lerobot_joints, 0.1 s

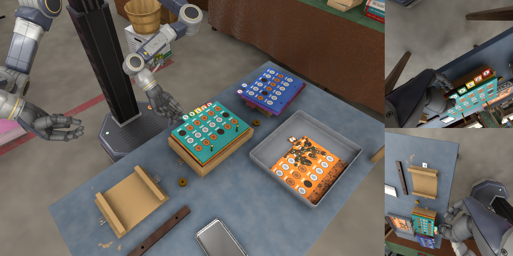R joints 61 59 -38 74 80 -106 119, 536 -353 213, 48 85 -20, -10 -18 -98, 19, tips 15 30 124, 24 64 125, 6 64 125, -10 40 66, -22 40 59. L joints -3 66 -93 74 20 -84 -84, 582 -31 69, 98 18 -10, 10 1 99, 23, tips 15 -29 124, 23 -67 126, 6 -66 126, -10 -40 61, -21 -39 56. Torso joints 566. Base. Camera 1064 -380 727, -47 40 -79, 66 75 -2
{"right_j1.pos": 61.2, "right_j2.pos": 59.4, "right_j3.pos": -37.7, "right_j4.pos": 74.2, "right_j5.pos": 80.0, "right_j6.pos": -105.6, "right_j7.pos": 119.3, "right_grip.pos": 20, "right_thumb_x.pos": 15.0, "right_thumb_y.pos": 29.6, "right_thumb_z.pos": 123.9, "right_index_x.pos": 23.9, "right_index_y.pos": 63.7, "right_index_z.pos": 125.4, "right_middle_x.pos": 6.2, "right_middle_y.pos": 63.6, "right_middle_z.pos": 125.4, "right_ring_x.pos": -9.8, "right_ring_y.pos": 40.1, "right_ring_z.pos": 66.1, "right_little_x.pos": -21.8, "right_little_y.pos": 39.6, "right_little_z.pos": 59.0, "left_j1.pos": -2.8, "left_j2.pos": 65.9, "left_j3.pos": -93.1, "left_j4.pos": 74.2, "left_j5.pos": 19.7, "left_j6.pos": -83.7, "left_j7.pos": -83.5, "left_grip.pos": 23, "left_thumb_x.pos": 14.6, "left_thumb_y.pos": -29.1, "left_thumb_z.pos": 124.3, "left_index_x.pos": 23.3, "left_index_y.pos": -66.9, "left_index_z.pos": 125.5, "left_middle_x.pos": 6.4, "left_middle_y.pos": -66.3, "left_middle_z.pos": 125.5, "left_ring_x.pos": -10.1, "left_ring_y.pos": -40.3, "left_ring_z.pos": 61.4, "left_little_x.pos": -21.4, "left_little_y.pos": -39.3, "left_little_z.pos": 55.7, "t1.pos": 566.1, "forward.pos": 0.0, "left.pos": 0.0, "turn_left.pos": 0.0}

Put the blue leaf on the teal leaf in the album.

{"right_j1.pos": 61.2, "right_j2.pos": 59.4, "right_j3.pos": -37.7, "right_j4.pos": 74.2, "right_j5.pos": 80.0, "right_j6.pos": -105.6, "right_j7.pos": 119.3, "right_grip.pos": 20, "right_thumb_x.pos": 15.2, "right_thumb_y.pos": 29.5, "right_thumb_z.pos": 123.9, "right_index_x.pos": 24.2, "right_index_y.pos": 64.5, "right_index_z.pos": 125.5, "right_middle_x.pos": 6.5, "right_middle_y.pos": 63.8, "right_middle_z.pos": 124.5, "right_ring_x.pos": -9.8, "right_ring_y.pos": 40.0, "right_ring_z.pos": 66.1, "right_little_x.pos": -21.6, "right_little_y.pos": 39.6, "right_little_z.pos": 59.1, "left_j1.pos": 1.5, "left_j2.pos": 64.8, "left_j3.pos": -94.8, "left_j4.pos": 81.5, "left_j5.pos": 18.3, "left_j6.pos": -87.3, "left_j7.pos": -81.8, "left_grip.pos": 21, "left_thumb_x.pos": 14.8, "left_thumb_y.pos": -29.2, "left_thumb_z.pos": 124.5, "left_index_x.pos": 23.2, "left_index_y.pos": -64.4, "left_index_z.pos": 125.4, "left_middle_x.pos": 6.7, "left_middle_y.pos": -64.7, "left_middle_z.pos": 125.8, "left_ring_x.pos": -10.1, "left_ring_y.pos": -40.2, "left_ring_z.pos": 65.8, "left_little_x.pos": -21.4, "left_little_y.pos": -39.2, "left_little_z.pos": 57.4, "t1.pos": 566.1, "forward.pos": 0.0, "left.pos": -0.2, "turn_left.pos": 0.0}
